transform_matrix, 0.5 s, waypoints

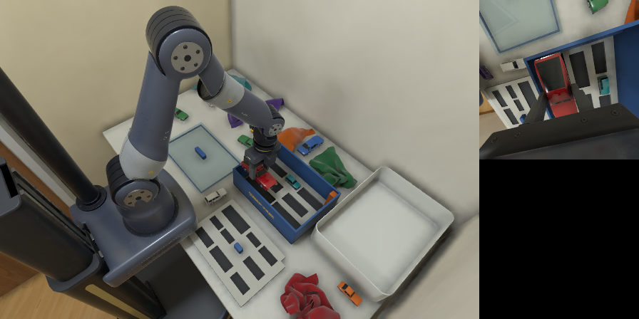R 408 -95 927, -8 0 -100, 100 0 -8, 50. Base. Camera 25 -468 1690, 38 47 -80, 78 -63 -1
matrix: 0.003 0.997 -0.077 0.408 1.000 -0.003 0.003 -0.095 0.003 -0.077 -0.997 0.927; gripper: 0.050
base: 0.000 0.000 0.000

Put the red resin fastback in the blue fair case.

matrix: -0.004 0.997 -0.081 0.408 1.000 0.004 -0.002 -0.100 -0.001 -0.081 -0.997 0.855; gripper: 0.040
